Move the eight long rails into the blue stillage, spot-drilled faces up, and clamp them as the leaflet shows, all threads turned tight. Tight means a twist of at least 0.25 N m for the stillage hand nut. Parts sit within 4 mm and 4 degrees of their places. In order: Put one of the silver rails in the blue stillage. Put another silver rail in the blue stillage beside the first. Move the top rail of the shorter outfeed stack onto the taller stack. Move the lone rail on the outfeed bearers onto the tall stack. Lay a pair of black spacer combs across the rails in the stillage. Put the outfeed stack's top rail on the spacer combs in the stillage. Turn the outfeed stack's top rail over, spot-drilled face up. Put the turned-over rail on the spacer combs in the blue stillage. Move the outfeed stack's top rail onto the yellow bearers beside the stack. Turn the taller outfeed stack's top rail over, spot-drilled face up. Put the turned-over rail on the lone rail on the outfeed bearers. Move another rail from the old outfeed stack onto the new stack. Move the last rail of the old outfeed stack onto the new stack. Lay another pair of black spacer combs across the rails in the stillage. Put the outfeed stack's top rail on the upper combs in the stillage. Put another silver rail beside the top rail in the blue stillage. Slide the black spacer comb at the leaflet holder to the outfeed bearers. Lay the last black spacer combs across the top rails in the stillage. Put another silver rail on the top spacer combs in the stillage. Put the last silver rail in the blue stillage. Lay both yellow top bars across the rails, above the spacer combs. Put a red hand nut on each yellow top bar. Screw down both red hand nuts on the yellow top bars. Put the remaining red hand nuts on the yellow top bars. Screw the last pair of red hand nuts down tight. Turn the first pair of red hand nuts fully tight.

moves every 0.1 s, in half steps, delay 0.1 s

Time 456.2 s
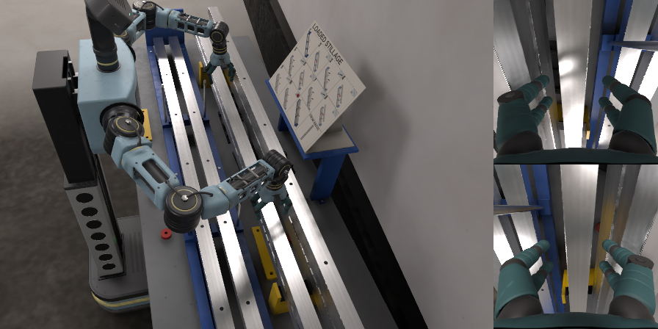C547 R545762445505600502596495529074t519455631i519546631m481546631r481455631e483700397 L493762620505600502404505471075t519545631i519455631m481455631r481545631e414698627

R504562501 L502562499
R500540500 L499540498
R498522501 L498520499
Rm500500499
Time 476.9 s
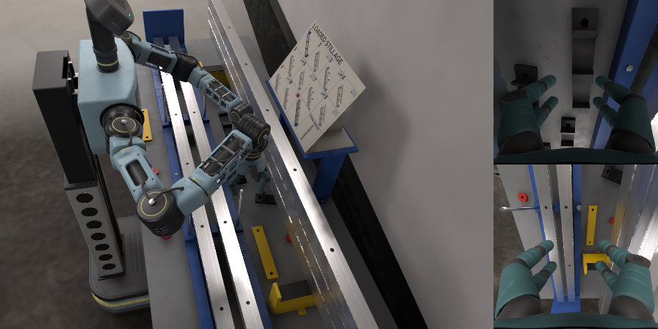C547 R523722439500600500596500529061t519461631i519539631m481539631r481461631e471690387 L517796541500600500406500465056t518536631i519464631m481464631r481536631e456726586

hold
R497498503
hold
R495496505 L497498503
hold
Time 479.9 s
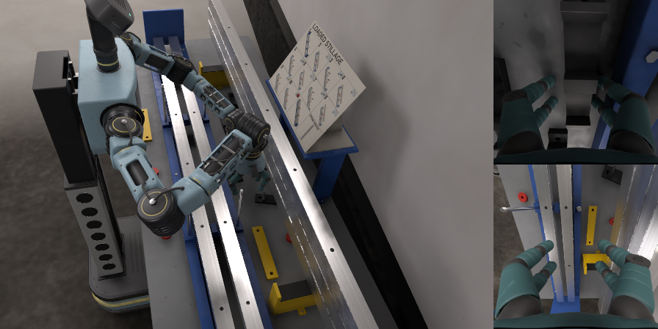C547 R523722439500600500596500529061t519461631i519539631m481539631r481461631e471690388 L511809546499600500406500466055t518535631i519464631m481464631r481532631e451731588

Lr500507500
Lt500495500i500505500m500505500r500501500
hold
Lt500495500
Lt500495500i500505500m500505500r500501501
Lt500495500i500505500m500505500
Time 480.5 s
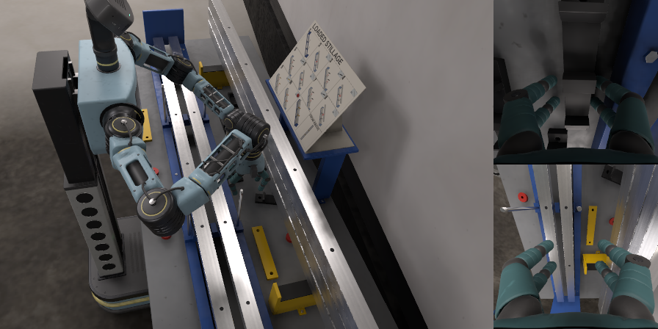C547 R523722439500600500596500529061t519461631i519539631m481539631r481461631e471690388 L511809546500600500406500466048t518531631i519467631m481468631r481530630e451731588

Lt500495500i500500501m500505500
Lt501500500i500499500m500505500
Lt500501500m500505500
Lm500505500
hold
Lm500505500
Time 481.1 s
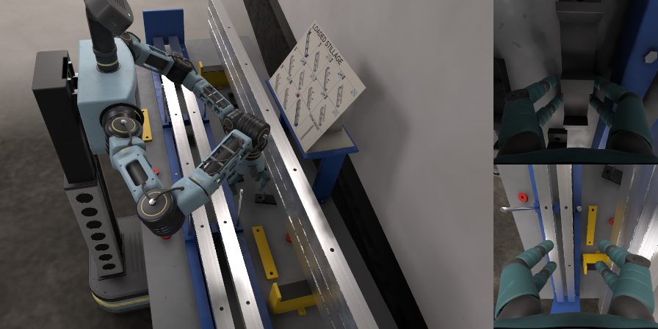C547 R523722439500600500596500529061t519461631i519539631m481539631r481461631e471690388 L511809546500600500406500466047t519530631i519467631m481472631r481530631e451731588

hold
Lm500505500
hold
Lt500495499i500508499m500508498r500492499
Lt500485496i500523494m500523492r500477493
Lt500476492i500536487m500535485r500464486
Lt500476491i500533486m500537482r500464484
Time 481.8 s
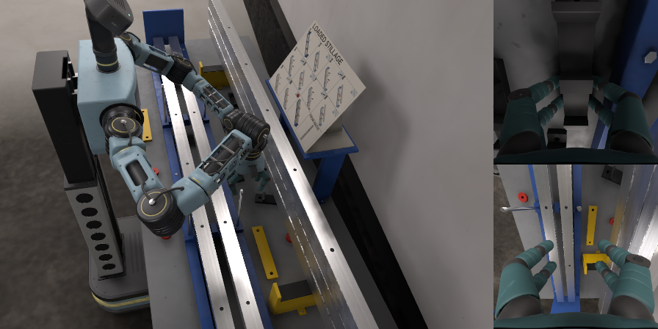C547 R523722439500600500596500529061t519461631i519539631m481539631r481461631e471690388 L511809546500600501406500466034t519525630i519475630m481475630r481525630e451731588

hold
Lt500478492
Lm500536483
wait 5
L497490503
L499464502
L501430502498508501500e507472525
L500400500498524501500e511458532
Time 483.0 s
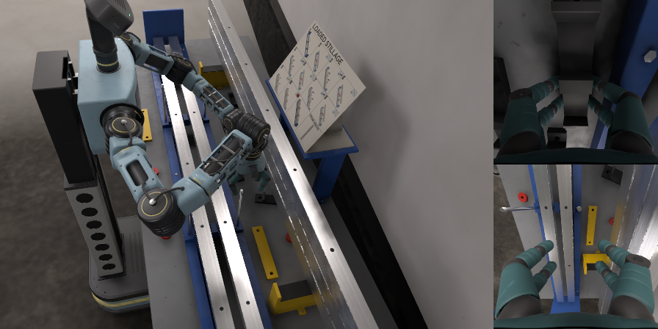C547 R523722439500600500596500529061t519461631i519539631m481539631r481461631e471690388 L511806546500600500406500466034t519525630i519475630m481475630r481525630e451730590

L498384499500544500500
L495378495500560500500
L485386485500570500500
L472402468500574500500
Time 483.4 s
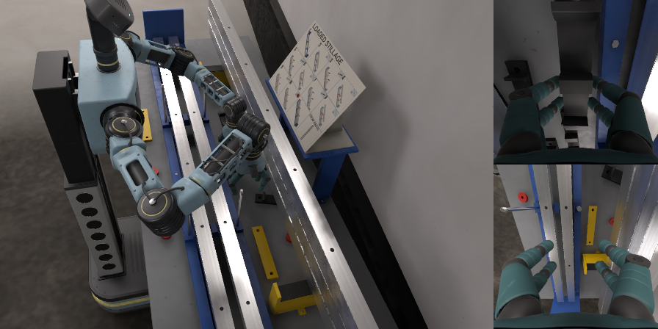C547 R523722439500600500596500529061t519461631i519539631m481539631r481461631e471690388 L511788545501600500401501490034t519525630i519475630m481476630r481525630e453722596

L456426448501574502500
L441448425501574502500
L430468407501574502500
L421484396501574502500e525498464
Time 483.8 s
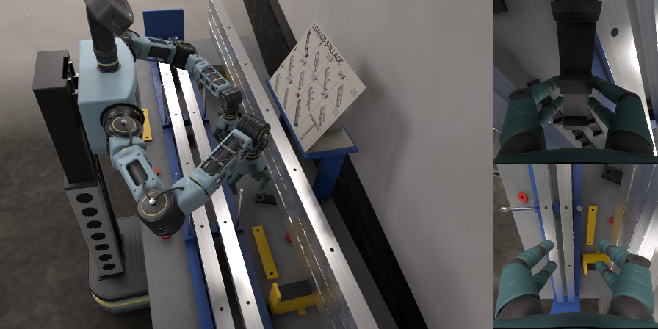C547 R523722439500600500596500529061t519461631i519539631m481539631r481461631e471690388 L504776536501600500405501531034t519525630i519475630m481476630r481525630e455719595

L418494394501574502500e525500457
L422502400499574502500e526502453
L432508415499574502500
L447514436498574501500
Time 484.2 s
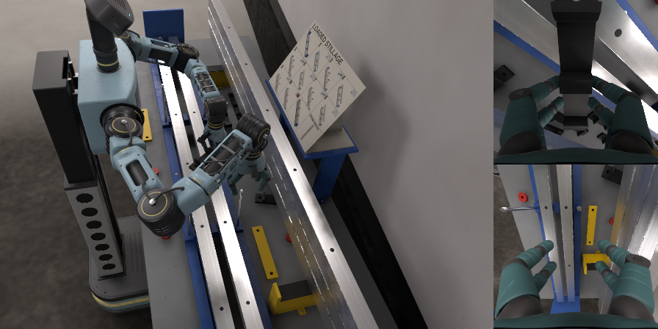C547 R523722439500600500596500529061t519461631i519539631m481539631r481461631e471690388 L491776519500600501426500568034t519525630i519475630m481476630r481525630e459719588

L463526458498572501500
L479538479498570501500
L492548492498558501500
L496548499500538500500
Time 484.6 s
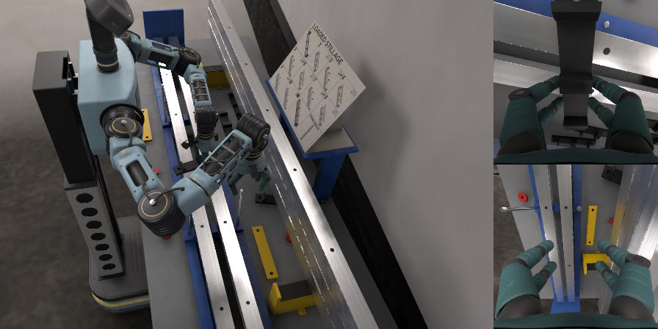C547 R523722439500600500596500529061t519461631i519539631m481539631r481461631e472690388 L486781512500600500460500592034t519525630i519475630m481476630r481525630e460720584

L498540501
L499524502
L499510502
hold
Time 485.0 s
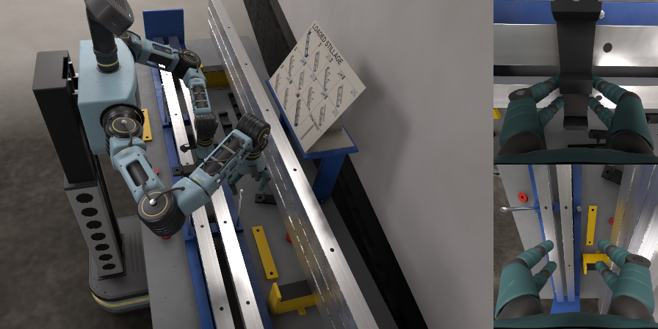C547 R523722439500600500596500529061t519461631i519539631m481539631r481461631e471690388 L486787512500600500471500596034t519525630i519475630m481476630r481525630e460722583

hold
hold
R480520533500480500500t500501500r500501500 L498500501t500483495i500525491m500529488r500473490
R464542564500460500500t500507500i500490499m500490499r500510500e517504508 Lt500494499i500509498m500510498r500491498
R450560589500446500500t500503500i500497500m500497500r500503500e525508516 Lt500501500i500499500m500499500r500501500
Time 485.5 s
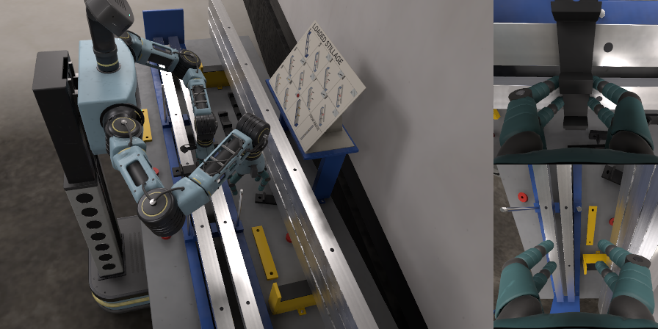C547 R522724442500600500594500534060t519462631i519539631m481539631r481462631e472691388 L486787512500600500471500596034t519525630i519475630m481475630r481525630e460722583

R446566596500442500500t500509499i500487498m500487498r500513498e534510524 L497492503t500503500i500497500m500497500r500503500
R445568599500440500500t500498500i500502500m500502500r500498500 L497462505500498500500t500505500i500495500m500495500r500504500
R445568599500438500500 L500432515500494500500t500509500i500491500m500490500r500509500
R445568599502438499500 L504432551500476500500t500507501i500492501
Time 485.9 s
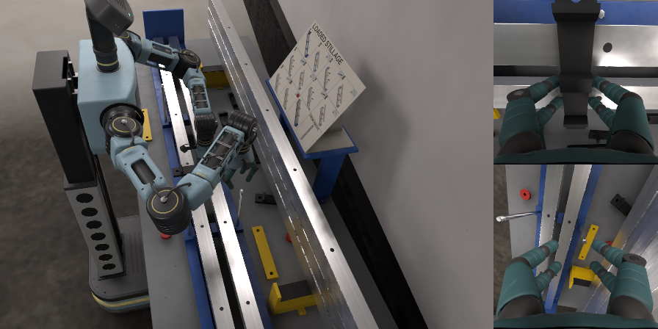C547 R514735457500600499578500562049t519467631i519532630m481532631r481469630e478693392 L486784512500600500470500596043t519530630i519471630m481471631r481529630e460720585

R445568599502438501500 L510456593500454500500i500495501m500494501r500505501
R445568601502438501500 L514480625500438500500e453482592
R445568601501440502500 L516492637500432500500
R445568601502440499500 L516496639501432502500
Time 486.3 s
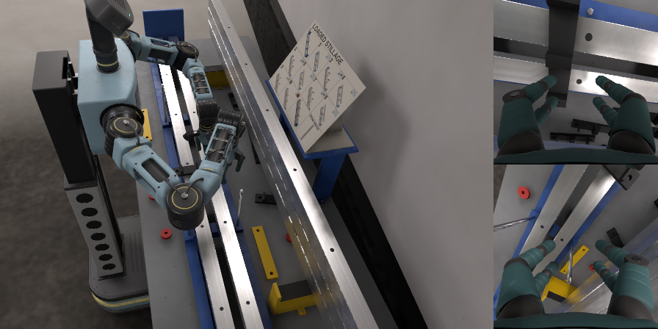C547 R505747473500600499552501586055t519464631i519536631m481536631r481465631e488699402 L488777527501600500448500585055t519536631i519464631m481464631r481536631e454717598

R445568599502440499500e550540581 L516500639501432502500
R446566596502440499500e547536584 L516508639501430502500
R446566596502440499500 L516514639502430499500
R446568596502438499500 L516524637502432499500
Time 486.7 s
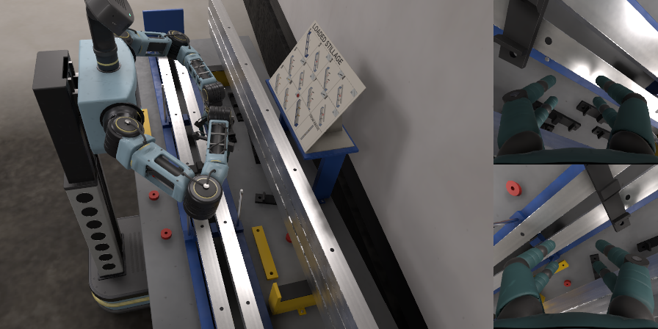C547 R497758490500600499520501598056t519464631i519536631m481536631r481464631e496705416 L491777550500600499419500558056t519536631i519464631m481463632r481536631e442715611

R446568596502438499500 L515532635502434499500
R448566596502440499500 L514542631502436499500
R452560588502446499500 L516548629502436499500
R464544564502460499500 L515550627502436499500e464498519
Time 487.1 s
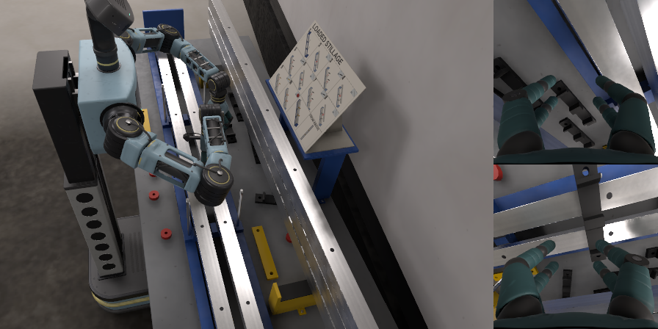C547 R489769506500600499485501599056t519464631i519536631m481536631r481464631e500712433 L494783572500600500403500524055t519536631i519464631m481463632r481536631e432715617

R479526535 L515552627502436499500e473498514
R491510513502490499500 L514552623502438499500
L513548613501442498500
L510532580501458498500
